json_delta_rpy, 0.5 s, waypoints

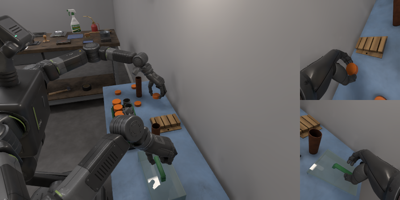R 529 -305 137, 0 0 -100, 100 3 0, 34, tips 15 22 124, 24 71 125, 6 71 125, -10 40 66, -21 39 60. L 655 151 95, 1 0 -100, -77 63 0, 38, tips 15 -19 124, 24 -71 125, 6 -71 125, -10 -42 56, -22 -41 51. Base. Camera 398 -667 659, 21 79 -57, 97 -26 0

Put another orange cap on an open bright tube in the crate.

{"right": {"position": {"x": 0.5, "y": 0.0, "z": 0.2}, "grip": 0.36, "thumb": {"thumb_x": 0.1, "thumb_y": -0.3, "thumb_z": 0.0}, "index": {"index_x": 0.0, "index_y": -0.2, "index_z": 0.0}, "middle": {"middle_x": 0.0, "middle_y": 0.2, "middle_z": 0.1}, "ring": {"ring_x": -0.1, "ring_y": 0.0, "ring_z": 0.2}, "little": {"little_x": -0.5, "little_y": 0.3, "little_z": 0.1}}, "left": {"position": {"x": -137.6, "y": -60.6, "z": 81.5}, "rotation": {"roll": -1.0, "pitch": 0.3, "yaw": 1.3}, "grip": 0.24, "thumb": {"thumb_x": 0.0, "thumb_y": -11.0, "thumb_z": -1.0}, "index": {"index_x": -0.8, "index_y": 6.0, "index_z": -1.2}, "middle": {"middle_x": 0.0, "middle_y": 5.5, "middle_z": -2.0}, "ring": {"ring_x": -1.0, "ring_y": -1.0, "ring_z": -1.0}, "little": {"little_x": 0.5, "little_y": 0.4, "little_z": 0.4}}, "base": {"forward": 0.1, "left": -0.1, "turn_left": 0.0}}
